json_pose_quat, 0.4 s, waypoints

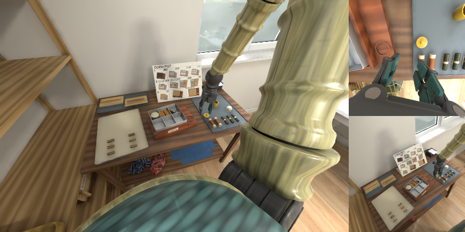R 484 -521 133, 1 0 -100, -58 -82 0, 46. Head -33 46. Camera 118 -44 652, 59 -38 -72, -54 -84 0
{"arm": {"position": [0.484, -0.521, 0.133], "rotation": [0.001, -0.953, 0.304, -0.003], "gripper": 0.046}, "head": [-0.570, 0.798]}

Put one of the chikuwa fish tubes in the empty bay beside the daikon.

{"arm": {"position": [0.441, -0.560, 0.118], "rotation": [-0.001, -0.986, 0.167, -0.003]}, "head": [-0.568, 0.798]}
